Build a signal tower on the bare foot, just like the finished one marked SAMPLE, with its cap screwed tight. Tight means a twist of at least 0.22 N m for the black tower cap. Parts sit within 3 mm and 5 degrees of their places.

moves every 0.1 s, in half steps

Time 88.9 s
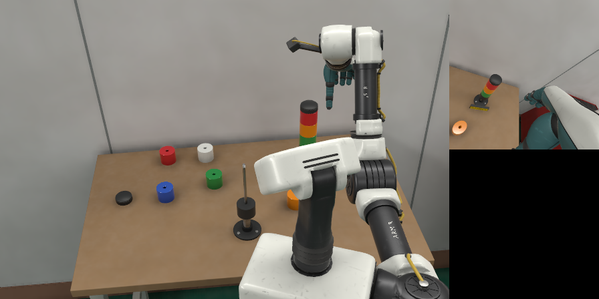C538 R560692556500600500534500594096t515488623i521606624m504606625r487607622l472604602e568702481

R497498497
hold
Ri501500500r500489501l500498501
R498496499i502500500m501500500r500458494l502476507
Rm502500500r502436467l506446496
Rm502500500r503448447l507438468
Ri501500500r502476454l504461454
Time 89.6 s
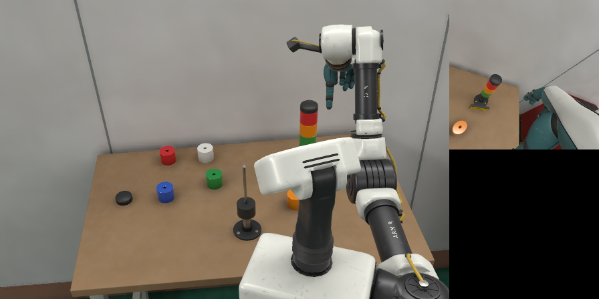C538 R560692556500600500534500594096t515488623i523606624m506606625r489544592l477552599e568702481

Rr501496475l502487462
Rr500500493l500501484
Rt500501500i500499500m500499500r500500496l501500495
R513498500504504500500t500512501i500485501m500488500r500500498l501500497
R537498503508510501500i500485501
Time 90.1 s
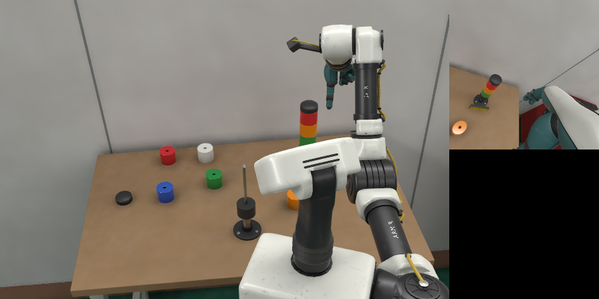C538 R560692556500600501534499594096t515491624i524601625m506604625r490540566l479539561e568702481

R569500504516518502500t500513501i500488500m500488500l500500499
R594500505523526502500t500505500m500495500
R606504501533532504500t500504500m500495500
R615504496545534504500t500505500i500498500m500498500
R603508481557534506500t500510501i500496501m500496500r500501498l500500498
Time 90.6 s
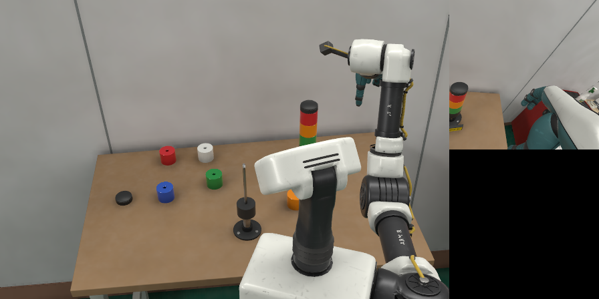C538 R583693558500597524554480582071t515504624i523589625m506591625r490540566l479539560e578716479

R587508466567532508500t500501500i500501500m500499500r500501500l501500500
R572512454572530508500t500498500i500502500
R570514439578532508500r500500501l500500501
R572518422585536508500
R571520407583536505500
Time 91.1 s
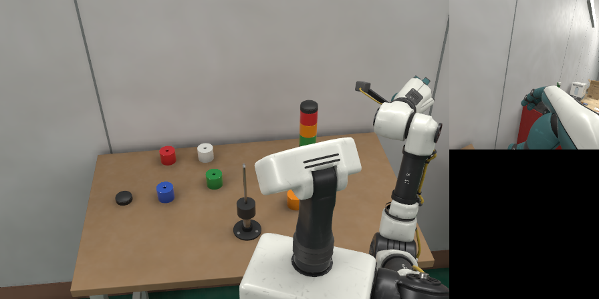C538 R604695547510564577574444537070t515505625i524590625m506589625r490541566l479539560e582751464

R567520401577534501500
R562520397570532496500
R557520398566530490500
R549522397562526483500
R543524396558522475500
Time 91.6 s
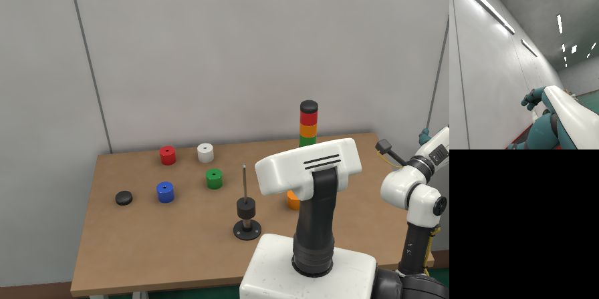C538 R620698522534510593573434480070t515505625i524590625m506590625r490541566l478539560e582776433

R524518413546512468500
R502510437531502462500
R490502458518496462500
R488504464517494461500
R474496471512488456500
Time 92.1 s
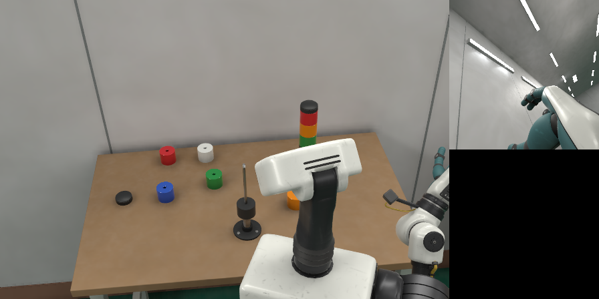C538 R622700506533474591550423460070t515505625i523590625m506590625r490541566l478539560e584783410

R443486494499478440500
R414474519489468427500
R401474538483464425500
R402482555481462431500
R411486572479460437500
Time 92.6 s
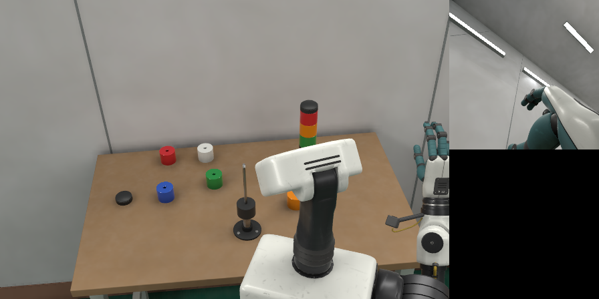C538 R602697511492475597509403476070t515505625i523590625m506590625r490541566l478539560e593781409

R427486588475458442500
R450478601469458450500
R470468610462462460500
R483456613454470470500
R487444615443478475500
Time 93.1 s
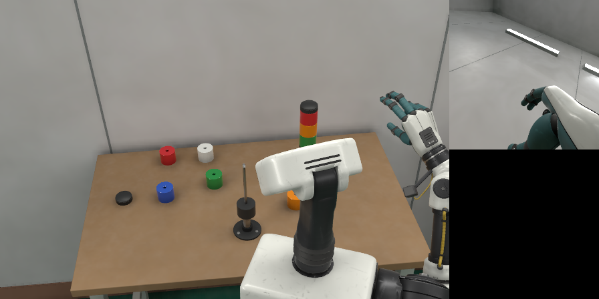C538 R590693536457513589474403502070t515505625i523590625m506590625r490541566l478539560e601766441

R487434608435488480500
R486424600427496484500
R486428578425506489500
R487428563425514489500
R484434548427520490500
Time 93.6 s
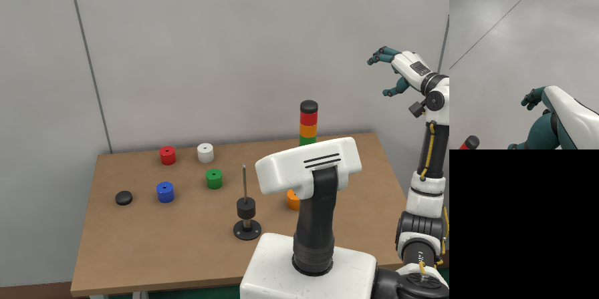C538 R589681559459566563465425556070t515505625i523590625m506590625r490541566l478539560e595730472

R481440529431524489500
R478448513438526490500
R476450506440528488500
R473456492442532485500
R467462479442534483500
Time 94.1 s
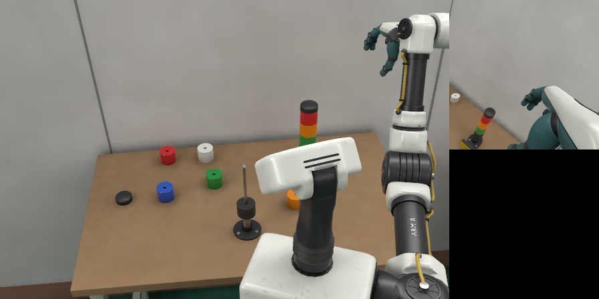C538 R586671561475594524478470593070t515505625i523590625m506590625r490541566l478539560e585693479

R464468472451532482500
R464476472461526483500
R472484479475518486500
hold
R495496496
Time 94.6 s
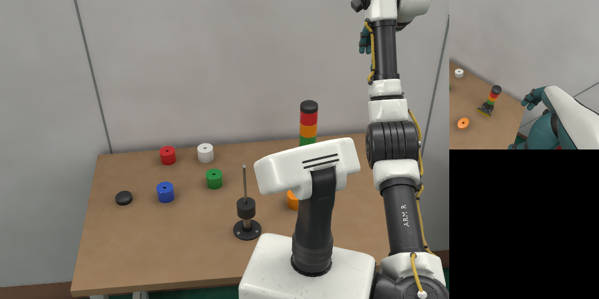C538 R580667555488599499496500600070t515505625i523590625m506590625r490541566l478539560e575674476

hold
hold
hold
hold
R494494498
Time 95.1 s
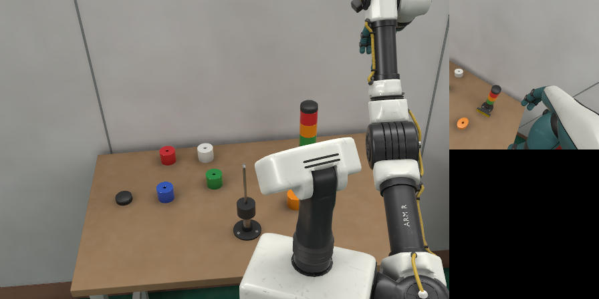C538 R580667555488599499496500600070t515505625i523590625m506590625r490541566l478539560e575674476

R493494497
R493494495
R493496495
hold
hold
hold
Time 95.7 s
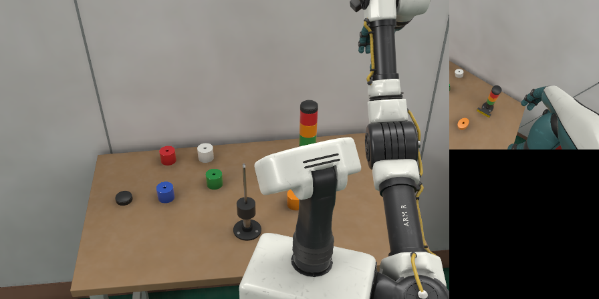C538 R579667555488599500496500600070t515505625i523590625m506590625r490541566l478539560e575674476

B500502503
B499508512
B497516525
B496524538
B494531550
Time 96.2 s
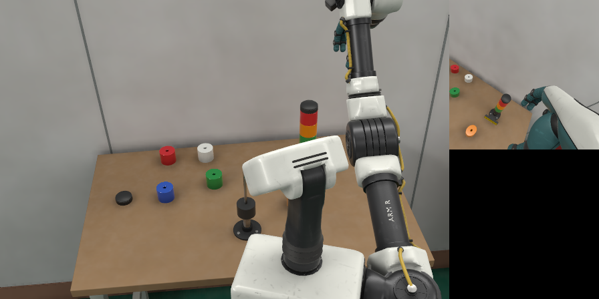C538 R560667560487599499488500599070t515505625i523590625m506590625r490541566l478539560e564674480

B493538560
B491543568
B491547575
B489549579
B489551581
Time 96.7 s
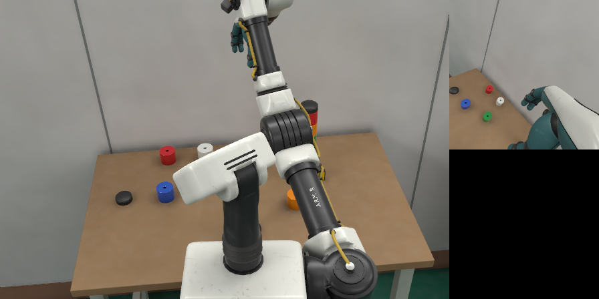C538 R496667566489599495463500593070t515505625i523590625m506590625r490541566l478539560e523674489

B489552582
B490549579
B490547576
B491543570
B492538560
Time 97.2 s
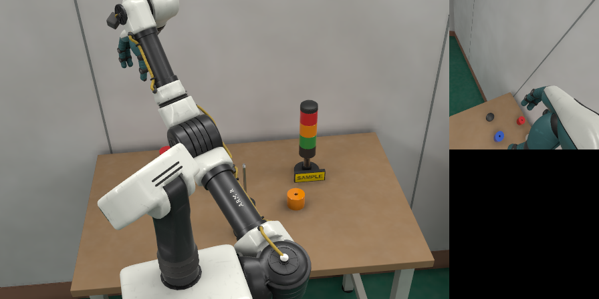C538 R431667553491599493440500580070t515505625i523590625m506590625r490541566l478539560e476674487

B494532551
B496525539
B497517526
B498509514
hold
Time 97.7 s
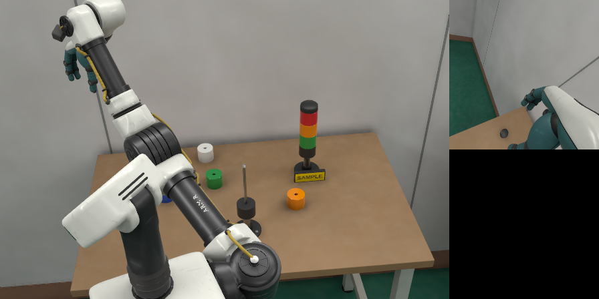C538 R406667543491599492432500573070t515505625i523590625m506590625r490541566l478539560e455674481

hold
hold
hold
hold
hold
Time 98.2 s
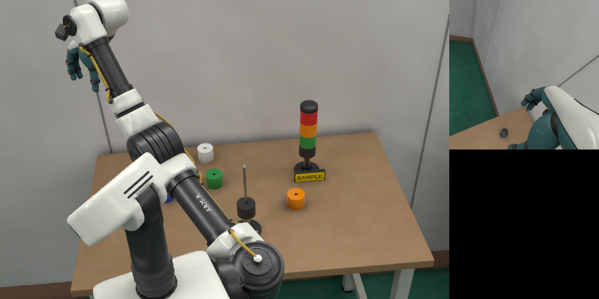C538 R407667544491599492432500573070t515505625i523590625m506590625r490541566l478539560e455674481

hold
hold
R509510503499506502500
R519526511497512503500
R532548523496518505500
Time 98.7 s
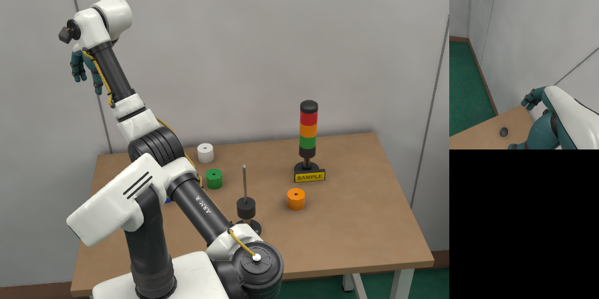C538 R410670546489599491436500576070t515505625i523590625m506590625r490541566l478539560e455678483

R542560531495524507500
R550574538493528506500
R557582541493532508500
R559590541494534511500
R559590541494536511500
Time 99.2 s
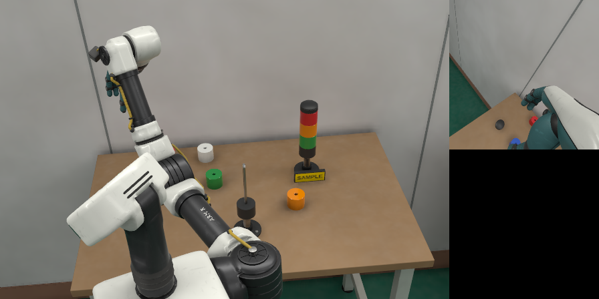C538 R423691556478597491458499591070t515505625i523590625m506590625r490541566l478539560e458701489

R559592541494536511500
R561590542497536509500
R560592539497536509500
R560592539498536512500
R558592539498536512500
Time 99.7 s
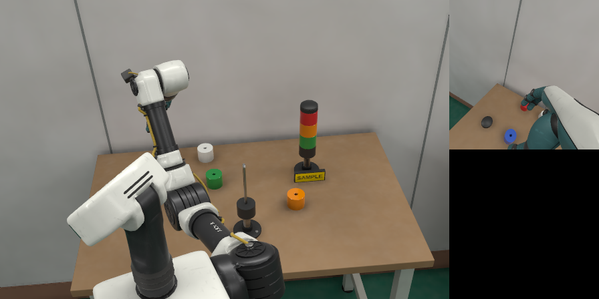C538 R438714567467594496488500599070t515505625i523590625m506590625r490541566l478539560e466724490

R558592539500536511500
R559592537500536511500
R559594537500536511500
R557594536501536513500
R556594538502536511500
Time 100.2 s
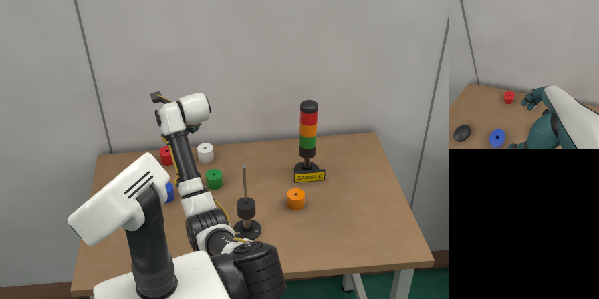C538 R453738577457590508519500598070t515505625i523590625m506590625r490541566l478539560e477742487

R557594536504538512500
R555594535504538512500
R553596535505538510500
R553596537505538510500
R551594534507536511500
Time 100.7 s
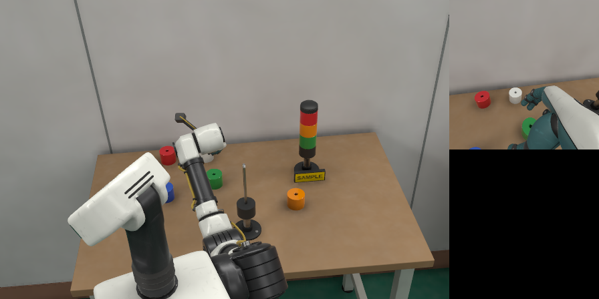C538 R467762587454585525549500587070t515505625i523590625m506590625r490541566l478539560e486754481

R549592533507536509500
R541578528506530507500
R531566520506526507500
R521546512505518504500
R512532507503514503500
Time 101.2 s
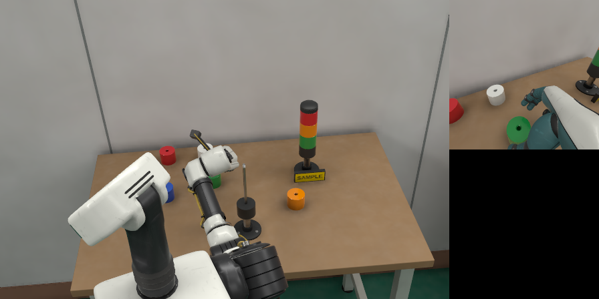C538 R475780594457581539567500574070t515505625i523590625m506590625r490541566l478539560e490759478

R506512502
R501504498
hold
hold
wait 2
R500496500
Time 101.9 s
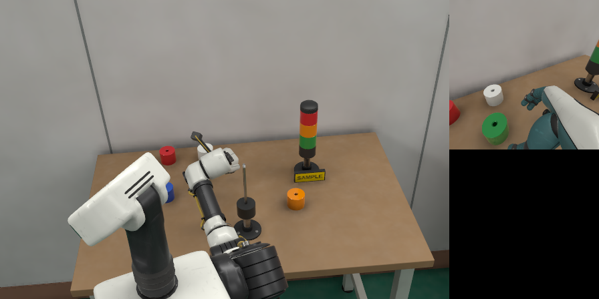C538 R476781594457581540568500573070t515505625i523590625m506590625r490541566l478539560e490759478

hold
hold
hold
R486496508503494503500
R471498519506488507500
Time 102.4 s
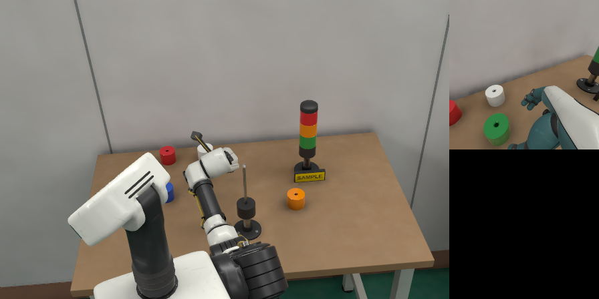C538 R475781596455580540567500575070t515505625i523590625m506590625r490541566l478539560e490759478

R455500530507482509500
R449506534509478510500t500505500i500494500m500494500
R457522529508480507500t500511500i500488500m500488500
R470538519506486507500t500511500i500488500
R485538507t500504500i500498500m500498500
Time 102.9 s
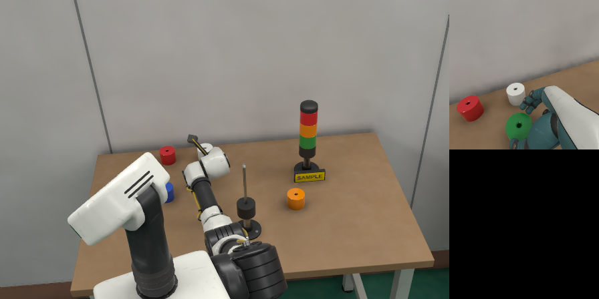C538 R465787603444574537555500584050t515514625i523578625m506579625r490541566l478539560e487752484

R494530500t500502500i500497500m500497500
R500518496t500502500
Rt500510499i500493500m500493499r500500498l501500498
Rt501517498i499491499m500492498r500500497
Rt501517497i499491499l501501497
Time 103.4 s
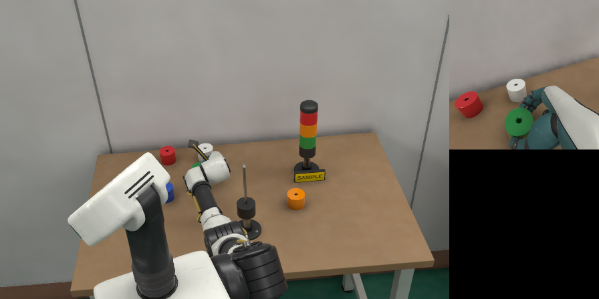C538 R465791603444574537555500584048t515515625i524578626m506577625r490541564l479539558e487751484

Rt501517497i499490498m500491498r500500497
R499498497t500515498i499491499m500493499r500500497l501500497
Rt500512498i499492499l500500498
Rt500511499i499493499m500495499r500500497l500500498
R499488497500498500500t500509499i499494499m500496499l500500498
R497470497499492497500t500508499i500495499r500501497l500501498
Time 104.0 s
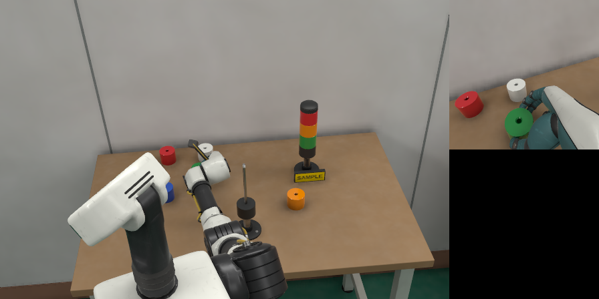C538 R464790603444574536554500584048t515514624i524578625m506577625r490540559l479540554e487751484

R496444492498484495500i500496500m500497500l500501498
R495420485498476495500
R495406473498470495500t500510499i499495500r499501499l500501499
R493396457498464493500t500509499m500496499
R496392443498462493500t500508500r500501499
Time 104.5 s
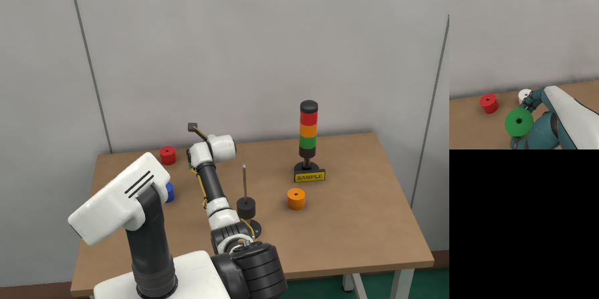C538 R463770597441578521533499594048t515514624i524578626m506577626r490542557l478541552e491752484

R503392435498460493500t501507500
R513396430498460495500i500496499m500497499
R525402426499458497500t501507499r500500501l501500501
R539406425498458499500
R546412428498460499500t501510499i499496500
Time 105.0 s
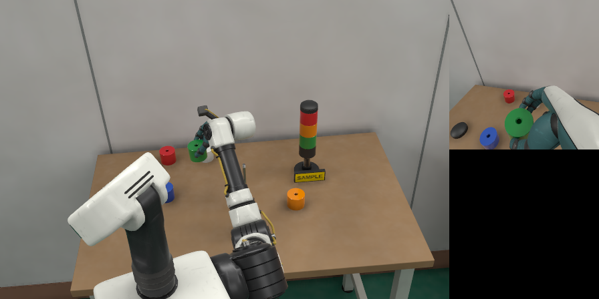C538 R468747579440580500500499600048t515513624i524577625m506577625r490542558l479541553e504752485

R554414429500460500500t501512499i499495500m500496499r500501499l500500499
R561418429499460502500t501513499i499494500m500495499
R570422428499458504500t501511499
R573428429496458505500t501510499r499500499
R578440429495458507500t501508499i500495499m500496499
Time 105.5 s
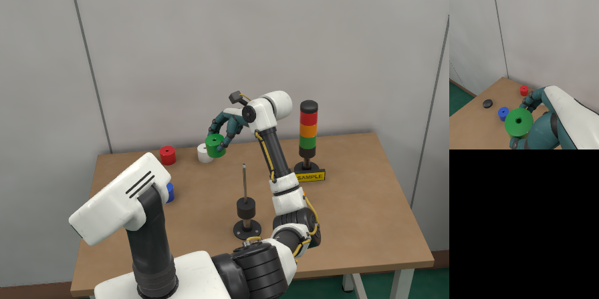C538 R484729560442579479466500594048t515514625i524578626m506577625r490543557l478541552e530744486

R580450428495460507500t501507499m500497499
R575466430495464507500t500506499i500496499r500500501l500500501
R564480436495470507500m500498500
R547490449495476507500t500510499i499495500m500497500
R531496462496484505500t501513499m500496500l501500500
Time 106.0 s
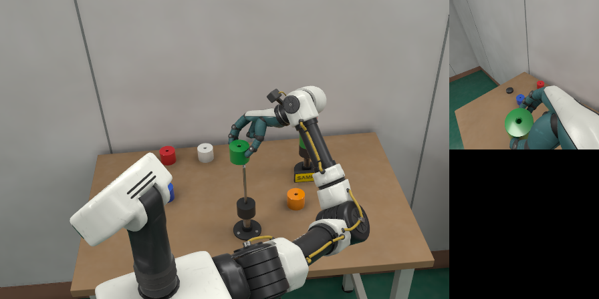C538 R500724545446575462442500582048t515514624i524578625m506577625r490543557l478541552e554732478

R518498475497490503500i499494500m500495499r500500499l500500499
Rt501511499i499494499
Rt501508499m500496499
Rt501507499i499495499m500497499l501500500
Rt501506500i500496500r500500501
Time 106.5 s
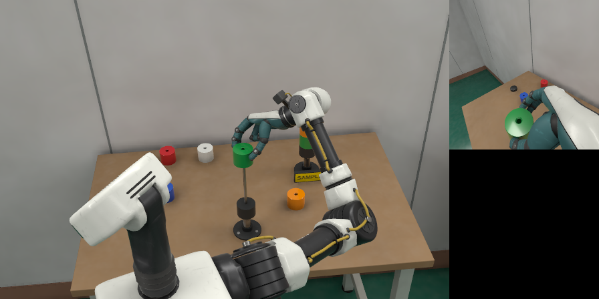C538 R501724542447574460440500580048t515514624i523577625m506576625r490542557l478541552e558730476

Rl501500501
R501500498504500501500t501509499
R500504500508500501500t500510499i499495499
R500510500508500501500r500500499
R501514498t500508499
